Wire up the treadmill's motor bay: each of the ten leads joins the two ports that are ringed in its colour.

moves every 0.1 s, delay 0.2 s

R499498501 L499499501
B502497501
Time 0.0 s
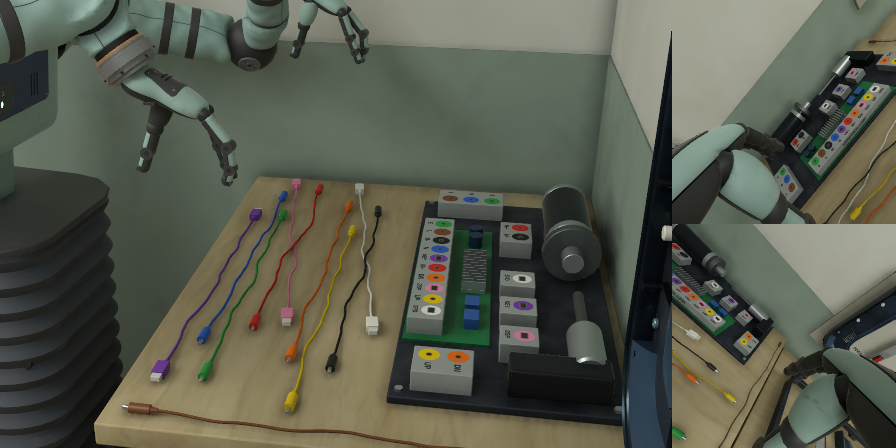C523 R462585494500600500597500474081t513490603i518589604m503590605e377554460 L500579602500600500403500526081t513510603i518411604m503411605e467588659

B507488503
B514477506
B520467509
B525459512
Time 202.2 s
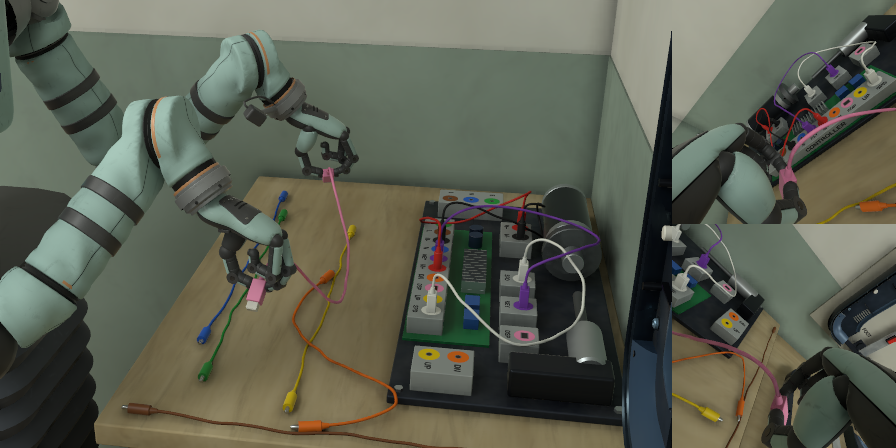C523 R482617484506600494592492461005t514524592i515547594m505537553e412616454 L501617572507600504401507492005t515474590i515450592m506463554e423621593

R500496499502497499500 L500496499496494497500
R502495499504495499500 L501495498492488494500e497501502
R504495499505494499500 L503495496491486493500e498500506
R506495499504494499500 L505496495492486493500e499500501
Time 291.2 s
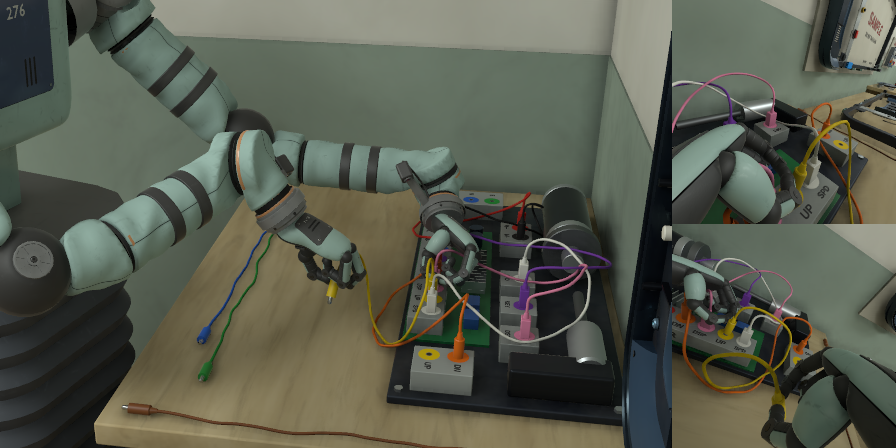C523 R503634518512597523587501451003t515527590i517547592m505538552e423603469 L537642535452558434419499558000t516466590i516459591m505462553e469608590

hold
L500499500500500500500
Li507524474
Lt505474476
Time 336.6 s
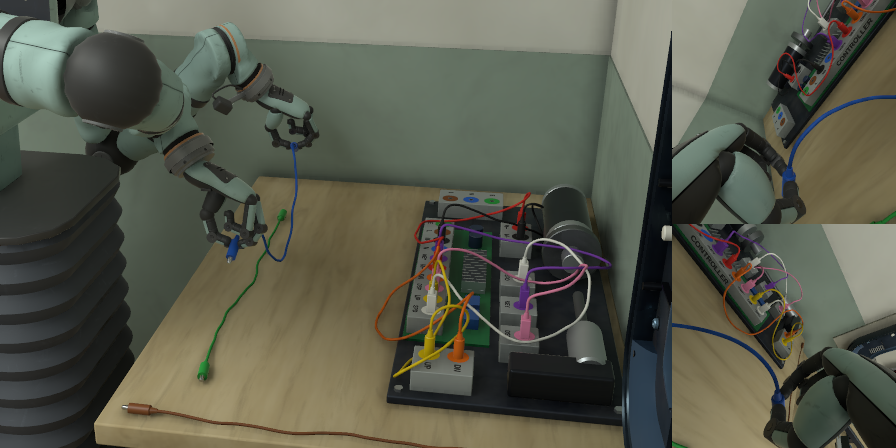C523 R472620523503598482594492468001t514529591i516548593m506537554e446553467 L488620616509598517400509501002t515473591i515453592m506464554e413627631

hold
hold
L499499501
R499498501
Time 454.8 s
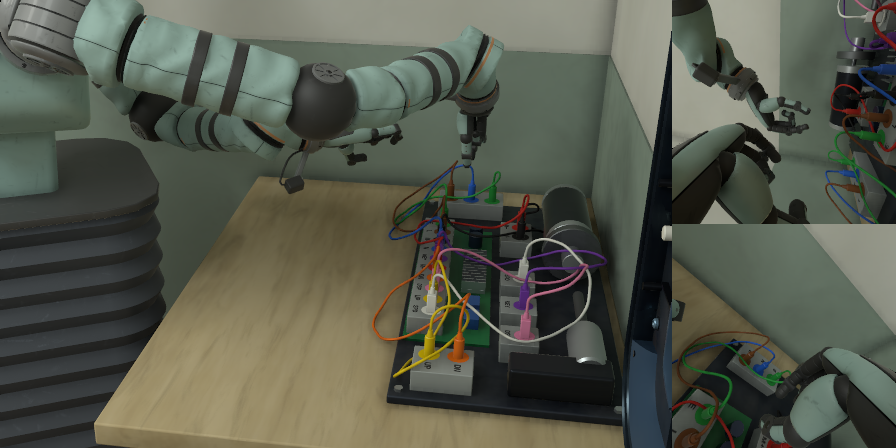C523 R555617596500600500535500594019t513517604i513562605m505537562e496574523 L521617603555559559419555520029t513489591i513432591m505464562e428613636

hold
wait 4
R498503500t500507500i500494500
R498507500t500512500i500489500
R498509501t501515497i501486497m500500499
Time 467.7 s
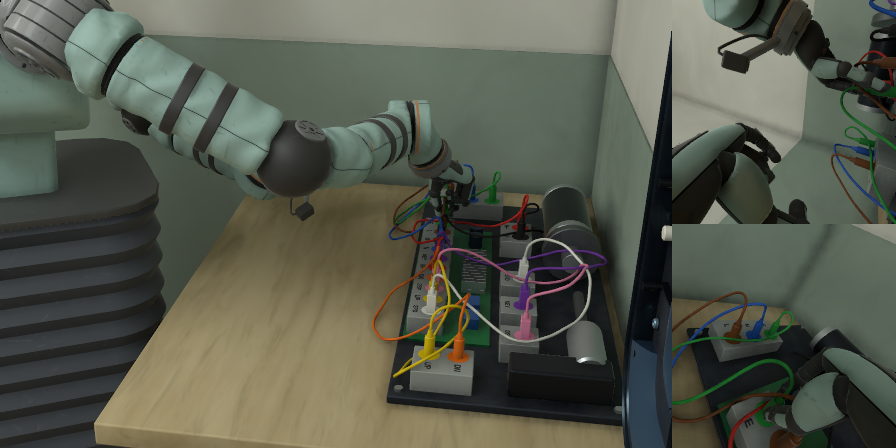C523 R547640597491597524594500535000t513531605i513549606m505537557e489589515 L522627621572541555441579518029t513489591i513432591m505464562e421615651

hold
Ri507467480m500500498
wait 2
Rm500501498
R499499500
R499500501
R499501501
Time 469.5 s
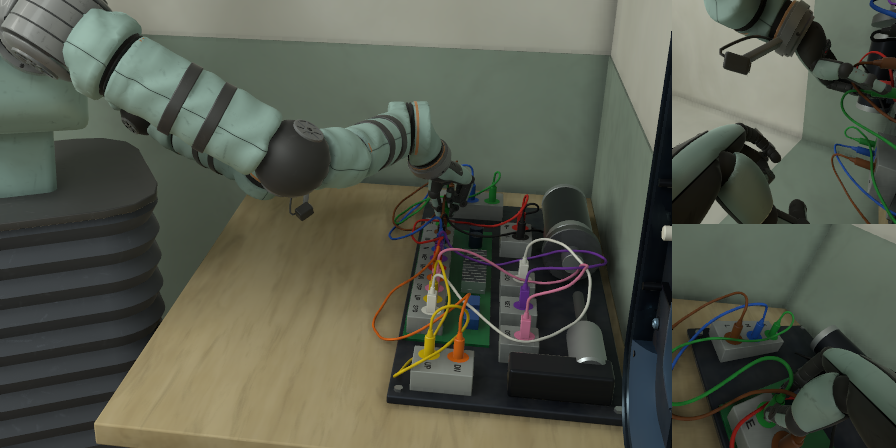C523 R547641597491597525594499535000t513532604i513549606m505538553e489589516 L522627621572541555441579518029t513489591i513432591m505464562e422615651

R499507500
R500508500
R500509501t509543465
hold
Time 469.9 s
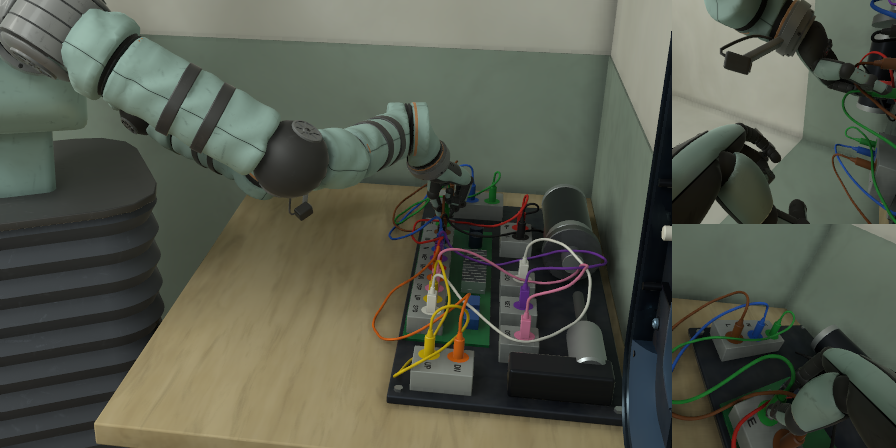C523 R547641597492596525594499535000t513534603i513551606m506538553e489590516 L522627621573541555442579518029t513489591i513432591m505464562e422615651

hold
hold
R499509501
R498510501
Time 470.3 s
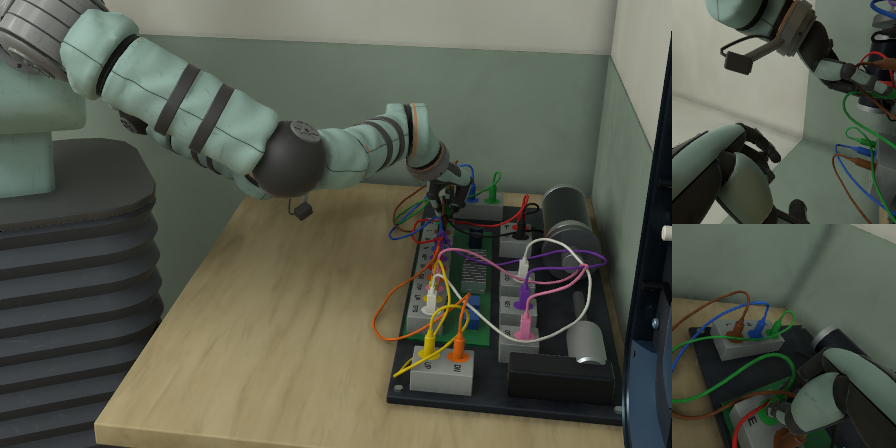C523 R546641597492596525594499535000t514535603i513552606m506538553e489590516 L522627621573541555442579518029t513489591i513432591m505464562e422615651

R498511500
R499512500
R500512501
Rt507539468
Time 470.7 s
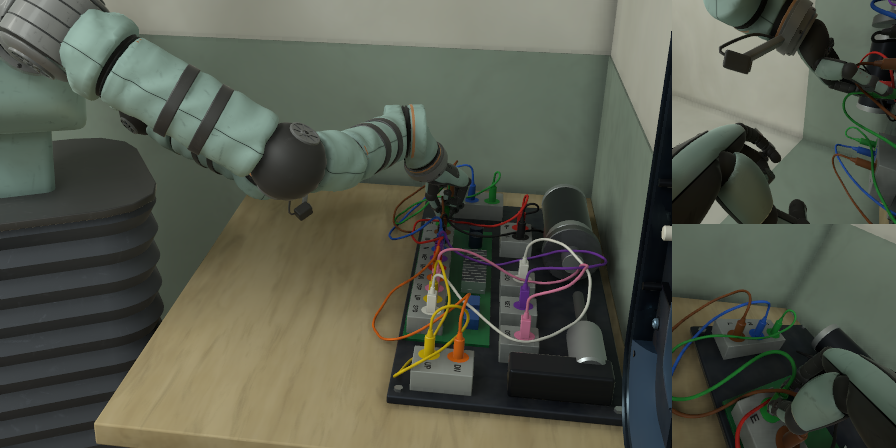C523 R546642597492596525594498535000t514538602i513555606m506538553e489590515 L522627621573541555442579518029t513489591i513432591m505464562e422615651

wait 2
R502507501t506535474i512451466
R503503501t505533478i511453470
R503500502t504531480i510455473
R502498502t504530481i510457475
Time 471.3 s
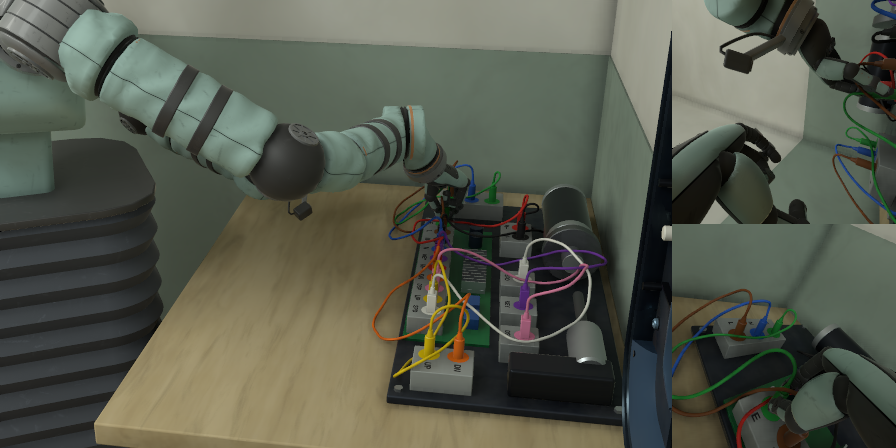C523 R546642597492597525594498535000t515538602i513555606m506538553e489590515 L522627621573541555442579518029t513489591i513432591m505464562e422615651

R501497501t504531481i509460476
R501497501t504531481i509461477
Rt503531482i508463478
R500498501500500500500i508464479
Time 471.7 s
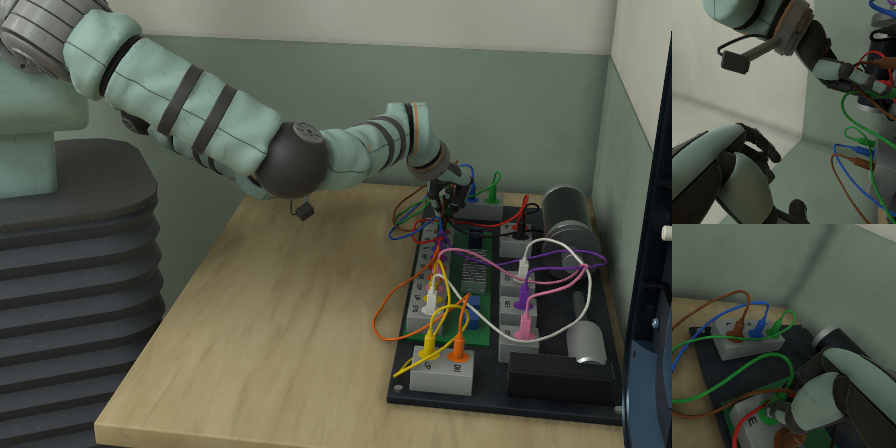C523 R547641597491597524594500535000t514534604i513551606m506538553e489590516 L522627621572541555441579518029t513489591i513432591m505464562e422615651

hold
hold
Rt503528485i507468482
Rt501514494i504482492m500500503
Rt499496499i501499498m500498506
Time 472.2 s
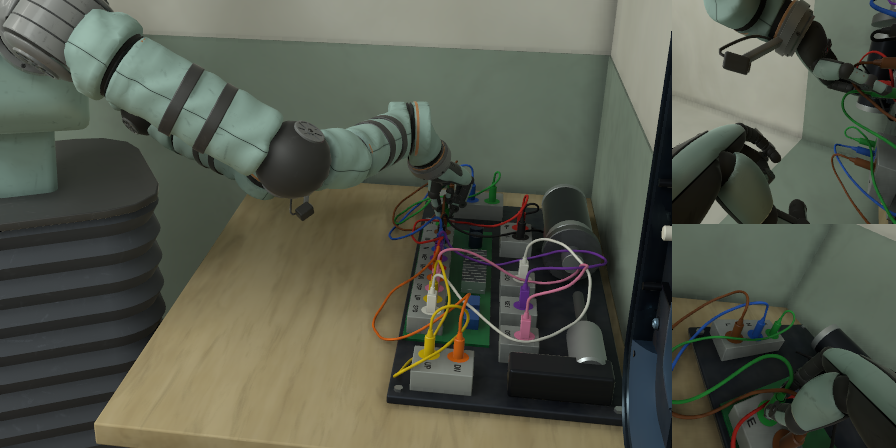C523 R547641597491597524594500535000t514533604i513551606m506538553e489589516 L522627621572541555441579518029t513489591i513432591m505464562e421615651

R499498501t498490500i498506499m500499505
Rt499490500i495508499m500500505
Rt499491501i496508500m500500505
Rt500496500i499503500m500500502
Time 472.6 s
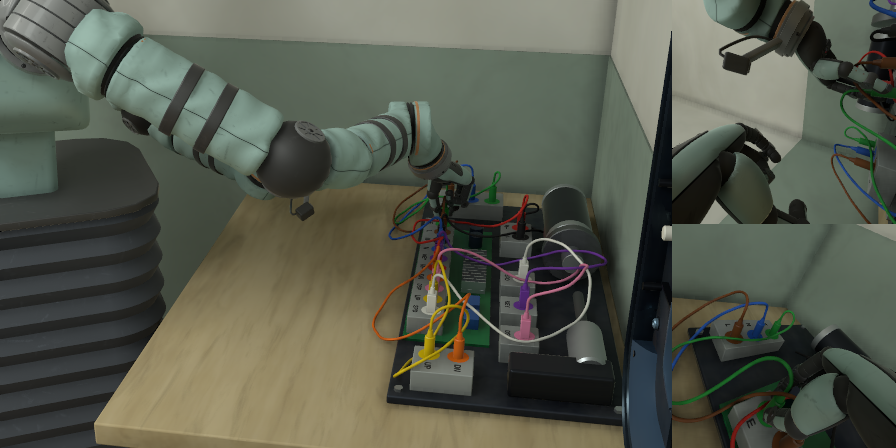C523 R547641597491597524594500535006t513526604i514553605m506537558e489589516 L522627621572541555441579518029t513489591i513432591m505464562e421615651

Rt500499500m500500502
Rt500501500i500499500
Ri500499500m499500502
R499493500
R499484500
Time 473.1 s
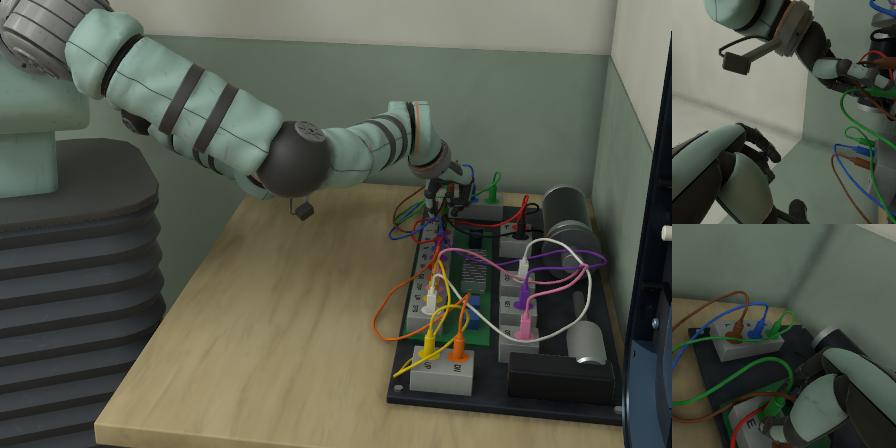C523 R547641597491597524594500535013t512521604i512558605m506537562e489589516 L522627621572541555441579518029t513489591i513432591m505464562e421615651

R499477500
R499475500
R499474500
R499475500e506486497
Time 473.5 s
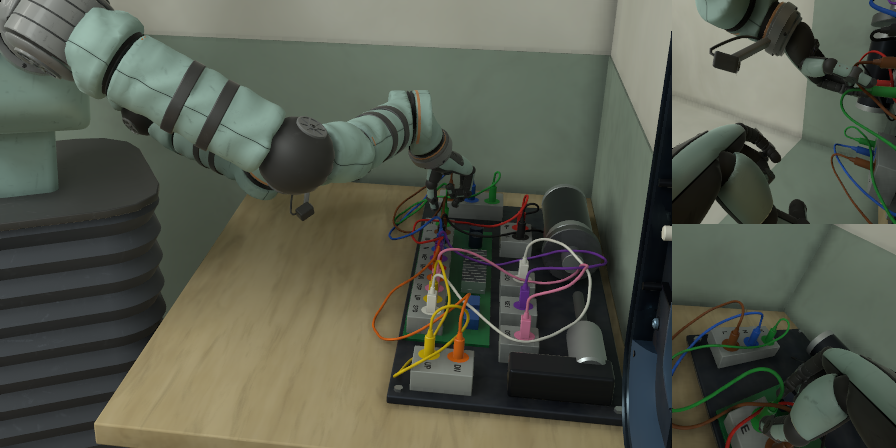C523 R547634597491597524594500535013t512522604i513557605m505537563e491586514 L522627621572541555441579518029t513489591i513432591m505464562e421615651

R499481500
R499489500
hold
hold
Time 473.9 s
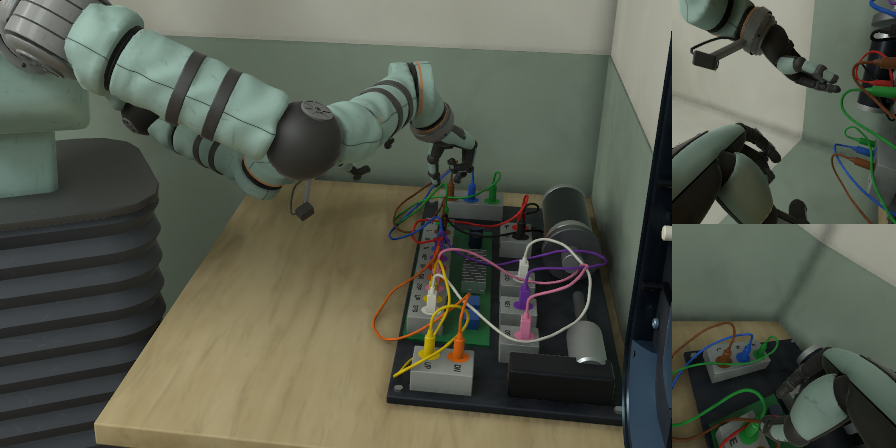C523 R547626597491597524594500535013t512522604i513557605m505537563e493582513 L522627621572541555441579518029t513489591i513432591m505464562e421615651

hold
R494485498497501495500t500494500i500506500
R489474495494502490500t500488500i500511500
R480478490492503488500t500487500i500512500
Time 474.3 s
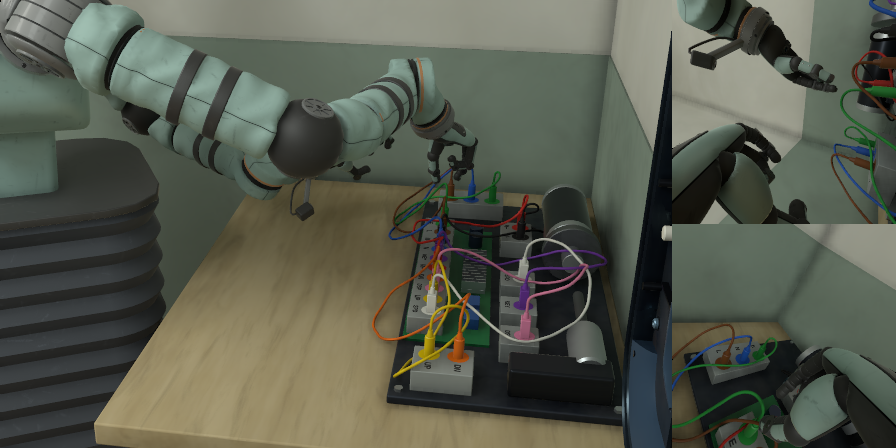C523 R546623597494597523594498535014t512521605i513558605m505537563e493581512 L522627621572541555441579518029t513489591i513432591m505464562e421615651

R472488486491503487500m500500499
R466489482492503487500
R463485479492503488500
R461484478491503488500
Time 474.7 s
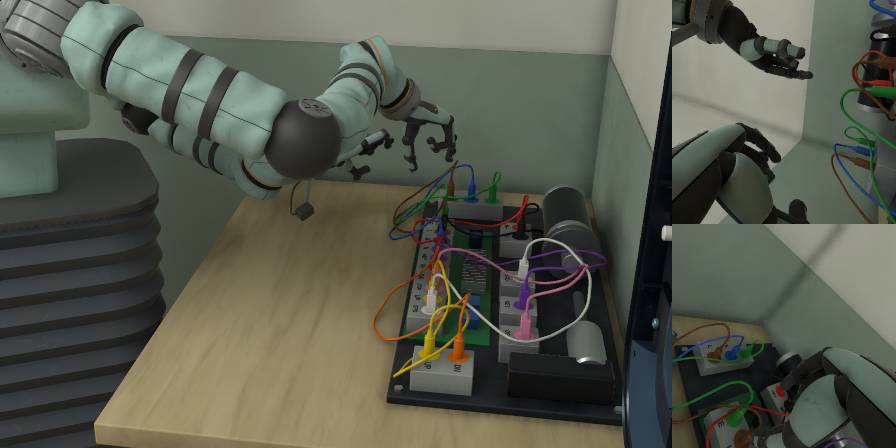C523 R536616590514598511593483532032t512509605i513570605m505537562e491581505 L522627621572541555441579518029t513489591i513432591m505464562e421615651

R461485478491503488500
R463487479491504488500
R467489482490504487500e495510500
R475493487490503487500
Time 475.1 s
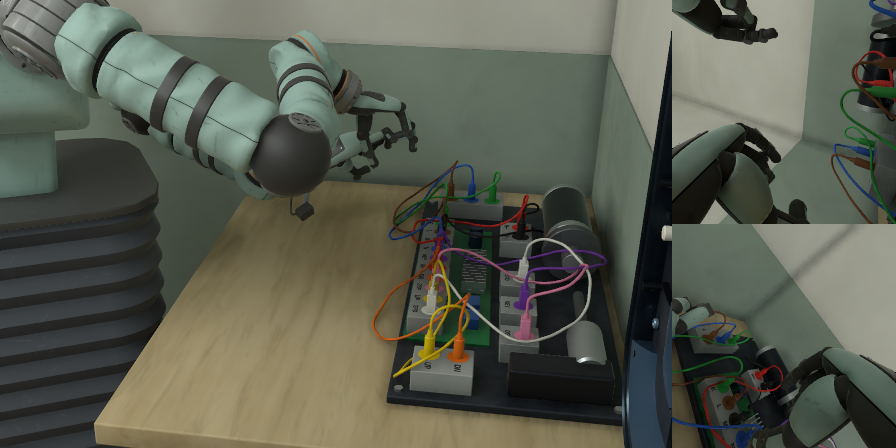C523 R521609580533595499590469530033t512508605i513570605m505537562e488584499 L522627621572541555441579518029t513489591i513432591m505464562e421615651

R483496492491503488500
R490498497494502492500
hold
R499499500
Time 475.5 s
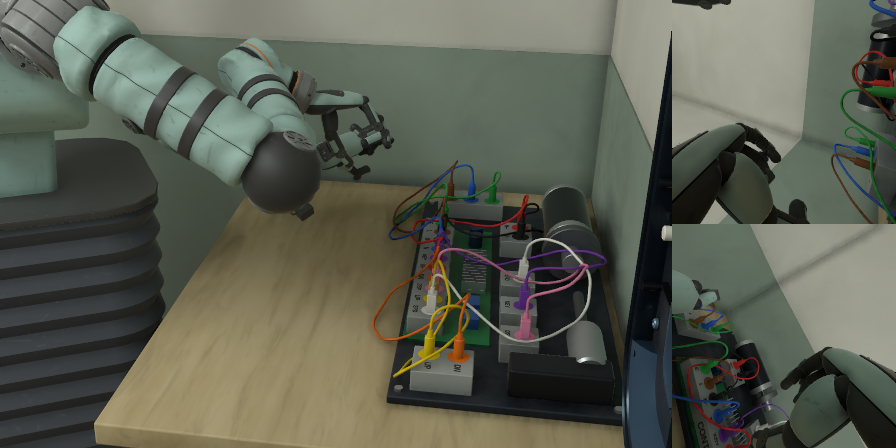C523 R514607575548587487585458531033t512508605i513570605m505537562e486589501 L522627621572541555441579518029t513489591i513432591m505464562e421615651

hold
hold
Rt500498500i500503500
Rt500492501i500509501
Rt500486500i500515500
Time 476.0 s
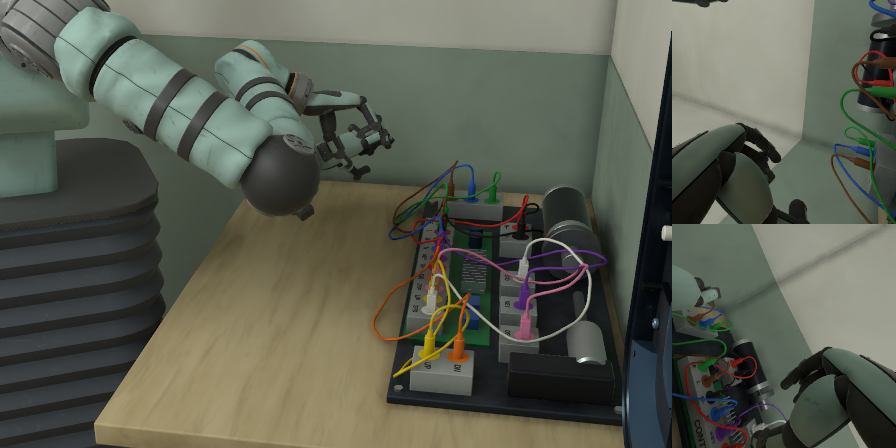C523 R514607575548587486585458531033t512508605i513571605m505537562e486589501 L522627621572541555441579518029t513489591i513432591m505464562e421615651

Rt500485498i500515498
Rt501489498
hold
hold
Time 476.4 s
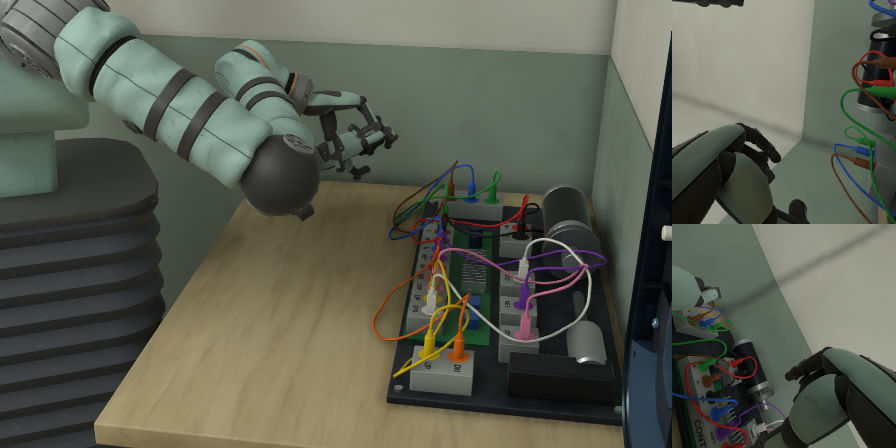C523 R514607575548587486585458531056t512492604i512586605m505537562e486589501 L522627621572541555441579518029t513489591i513432591m505464562e421615651

Rt500499500
hold
R499498501501500501500t500503501i500498501
R501498501503500504500t500508501i500492496
R503499502504499507500t500511498i500489491
R508502505505498509500t499512492i500490488
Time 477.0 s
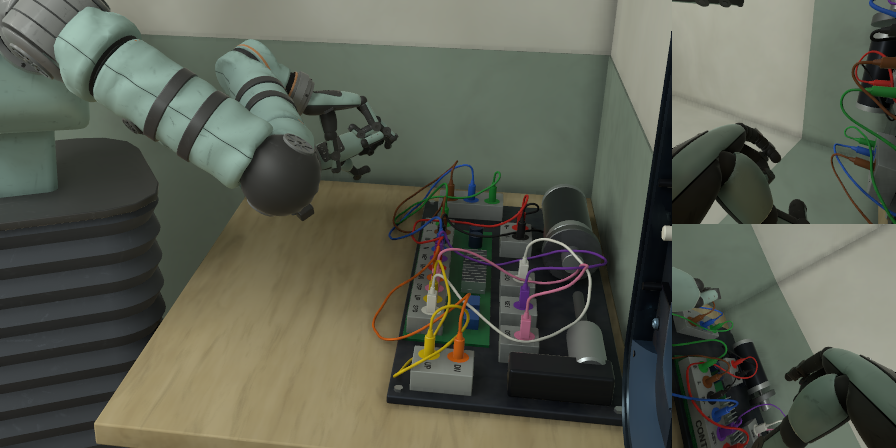C523 R514607576546588488586459530054t513492604i512582606m505537562e486589501 L522627621572541555441579518029t513489591i513432591m505464562e421615651

R513503508506498509500t500511488i501491489e507484495
R516504511507498509500t500510489i501490494
R519506512507497510500t501511493i501490497
R520506513506497510500t501511496
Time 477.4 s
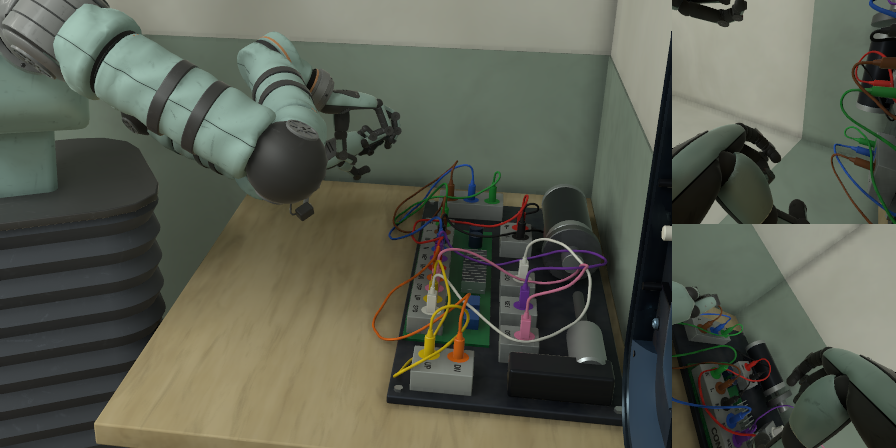C523 R519610579533594497591469529032t513508594i513567592m505537562e489583499 L522627621572541555441579518029t513489591i513432591m505464562e421615651

R521507514506498509500i501495500
R523508516507498508500t500504499i500496500
R525510517507498509500t500501500
R525511516507498509500
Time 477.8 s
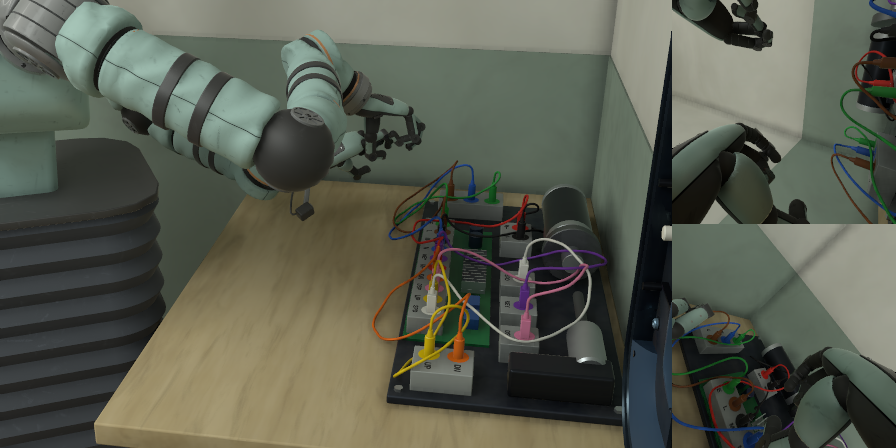C523 R529614586519598507593480530017t514518590i514559592m505537562e490581501 L522627621572541555441579518029t513489591i513432591m505464562e421615651

R524511516507497509500t500502500
R522511514506497509500t500501499i500497499
R519511513506498509500t500507498i501492497m501500498
R517511511506498509500t500501500i500499500m501500500
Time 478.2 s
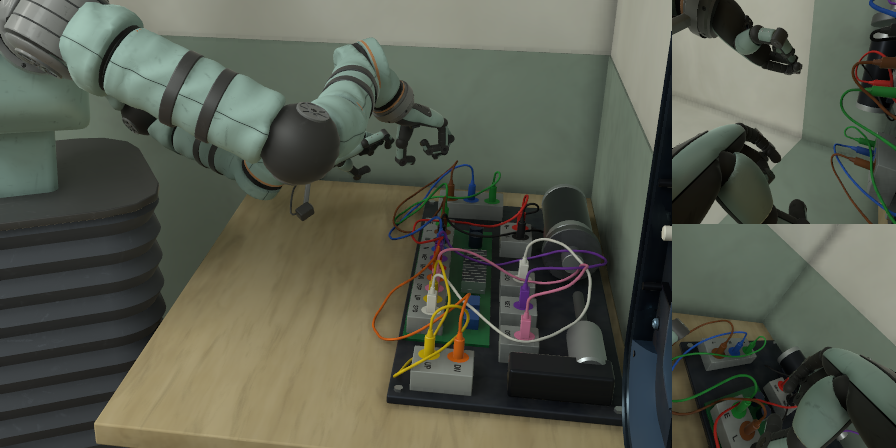C523 R540619593504599516594491532015t514519590i514558591m505537562e492581507 L522627621572541555441579518029t513489591i513432591m505464562e421615651

R514512510506498508500t500501501i499503501m500500501
R510512507504499505500
R506512504502499502500
R502512502
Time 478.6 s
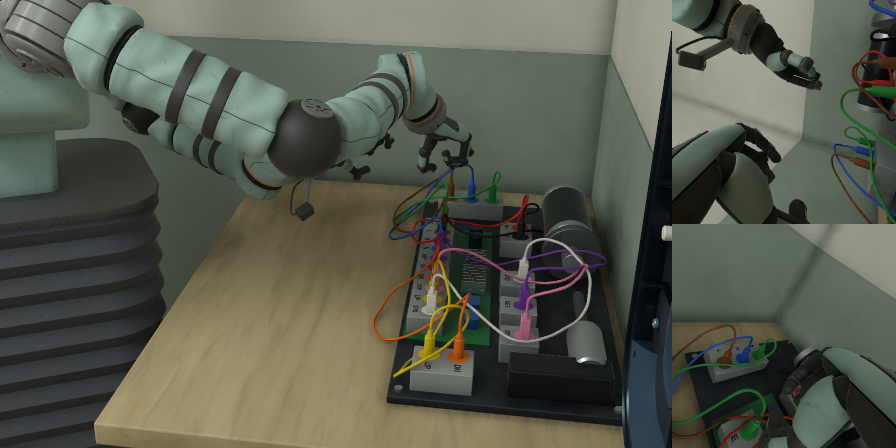C523 R546625597492597524594500534013t514521591i514557592m505536562e493582513 L522627621572541555441579518029t513489591i513432591m505464562e421615651

R499513501500500500500
R498513500
R498512500e499503503
R499511500
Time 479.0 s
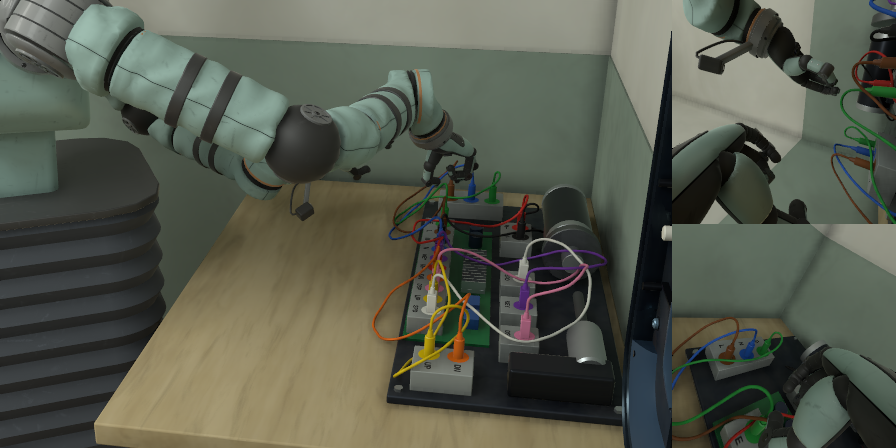C523 R547631598491597524594500535013t514521591i514558592m505537562e491585514 L522627621572541555441579518029t513489591i513432591m505464562e421615651

R499509500
R499508500
R499507500
R498505500
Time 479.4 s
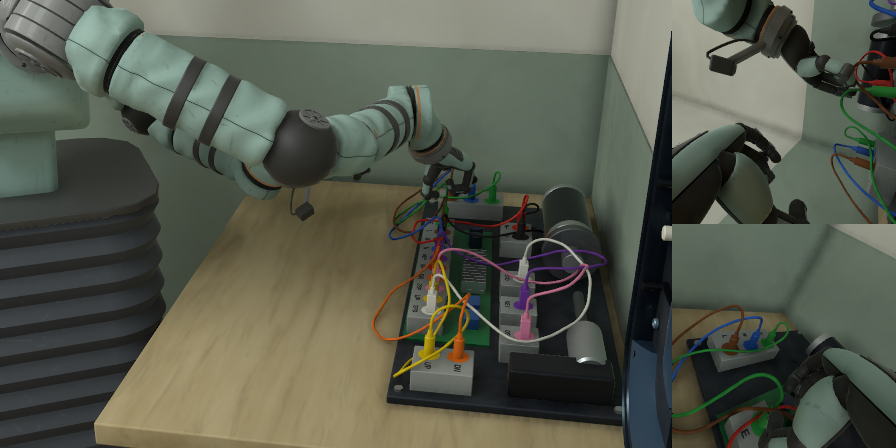C523 R547636598491597524594500535013t514521591i514558592m505537562e491586515 L522627621572541555441579518029t513489591i513432591m505464562e421615651

R498504500
hold
hold
hold
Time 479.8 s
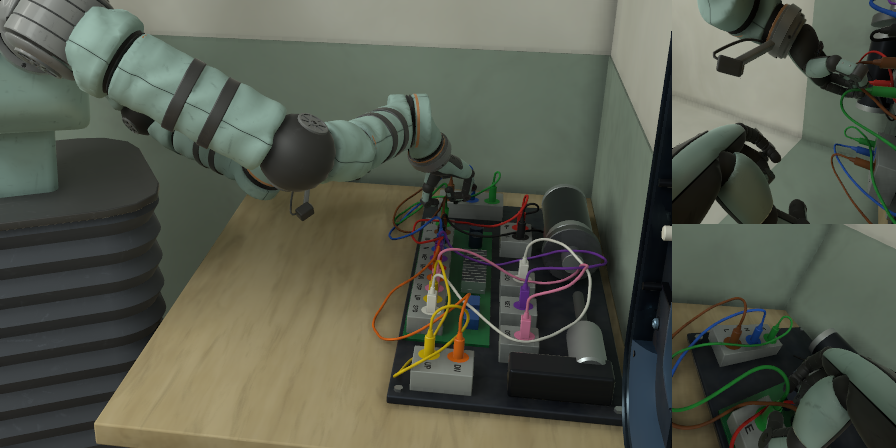C523 R547639598491597524594500535013t514521591i514558592m505537562e490587515 L522627621572541555441579518029t513489591i513432591m505464562e421615651

R499501501t501505500i501495500
R500502502
R499501501i501495500
R499499500i500495500
Ri500495500
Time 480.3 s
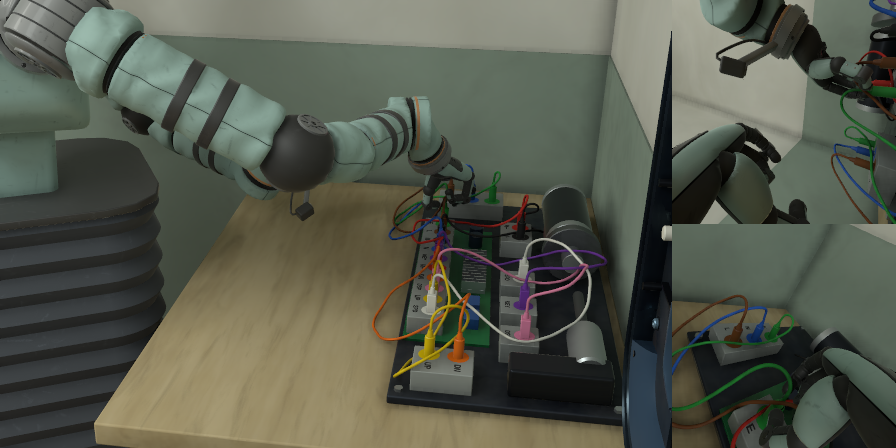C523 R547640598491597524594500535008t514525591i515554592m505537562e490588516 L522627621572541555441579518029t513489591i513432591m505464562e421615651

Rt500501500i500495500
Rt500502500
Rt500503500
Rt500504500
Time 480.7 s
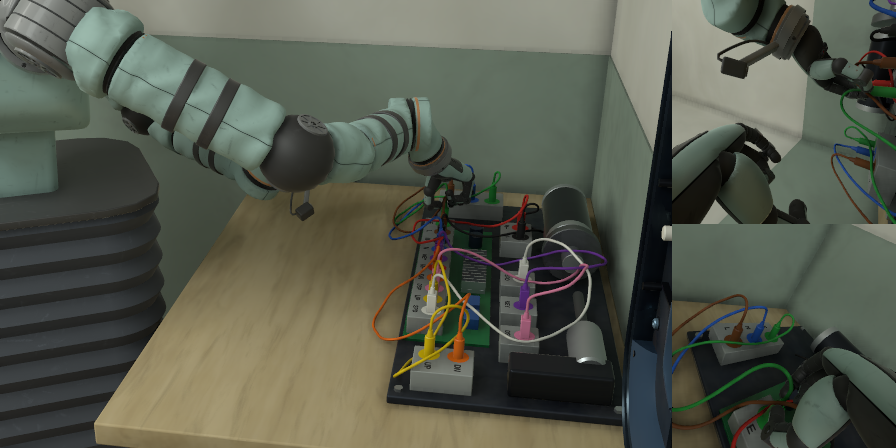C523 R547640598491597524594500535003t515527591i515549592m505536562e490588516 L522627621572541555441579518029t513489591i513432591m505464562e421615651

Rt500503498i501495498m500500499
Rt501506496i502492496m500500497
Rt501506496i502492496
Ri501492496m500500497
